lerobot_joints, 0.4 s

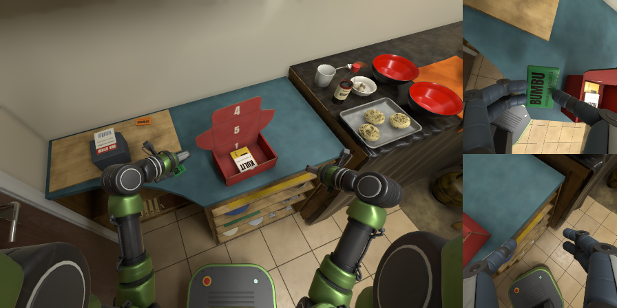R joints 27 -15 140 42 -95 89, 432 -314 133, 49 -21 -85, -39 -92 0, 73, tips 0 -46 146, 12 44 147, -12 44 146. L joints 8 -14 139 40 -79 118, 460 190 140, 45 -3 -89, 50 -82 28, 33, tips 0 26 129, 12 -25 130, -12 -25 130. Torso joints 645. Base. Head 0 57. Camera 101 0 778, 54 0 -84, 0 -100 0
{"right_j1.pos": 27.4, "right_j2.pos": -14.9, "right_j3.pos": 140.2, "right_j4.pos": 42.2, "right_j5.pos": -94.8, "right_j6.pos": 89.5, "right_grip.pos": 58, "right_thumb_x.pos": 0.0, "right_thumb_y.pos": -46.0, "right_thumb_z.pos": 145.5, "right_index_x.pos": 11.5, "right_index_y.pos": 44.5, "right_index_z.pos": 146.8, "right_middle_x.pos": -11.5, "right_middle_y.pos": 44.4, "right_middle_z.pos": 146.4, "left_j1.pos": 7.9, "left_j2.pos": -14.4, "left_j3.pos": 139.3, "left_j4.pos": 40.4, "left_j5.pos": -79.1, "left_j6.pos": 118.0, "left_grip.pos": 26, "left_thumb_x.pos": 0.0, "left_thumb_y.pos": 25.5, "left_thumb_z.pos": 128.9, "left_index_x.pos": 11.5, "left_index_y.pos": -24.9, "left_index_z.pos": 130.3, "left_middle_x.pos": -11.5, "left_middle_y.pos": -24.9, "left_middle_z.pos": 130.5, "t1.pos": 645.5, "forward.pos": 0.0, "left.pos": 0.0, "turn_left.pos": 0.0, "pan.pos": -0.1, "tilt.pos": 57.3}

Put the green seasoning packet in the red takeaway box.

{"right_j1.pos": 27.4, "right_j2.pos": -14.9, "right_j3.pos": 140.2, "right_j4.pos": 42.2, "right_j5.pos": -94.8, "right_j6.pos": 89.4, "right_grip.pos": 58, "right_thumb_x.pos": 0.0, "right_thumb_y.pos": -45.7, "right_thumb_z.pos": 145.5, "right_index_x.pos": 11.5, "right_index_y.pos": 44.5, "right_index_z.pos": 146.7, "right_middle_x.pos": -11.5, "right_middle_y.pos": 44.7, "right_middle_z.pos": 146.4, "left_j1.pos": -12.0, "left_j2.pos": -6.4, "left_j3.pos": 130.3, "left_j4.pos": 32.8, "left_j5.pos": -75.1, "left_j6.pos": 131.5, "left_grip.pos": 15, "left_thumb_x.pos": 0.0, "left_thumb_y.pos": 22.0, "left_thumb_z.pos": 127.7, "left_index_x.pos": 11.5, "left_index_y.pos": -21.9, "left_index_z.pos": 129.4, "left_middle_x.pos": -11.5, "left_middle_y.pos": -22.0, "left_middle_z.pos": 129.6, "t1.pos": 645.5, "forward.pos": 0.0, "left.pos": -0.1, "turn_left.pos": 0.0, "pan.pos": -0.1, "tilt.pos": 57.3}
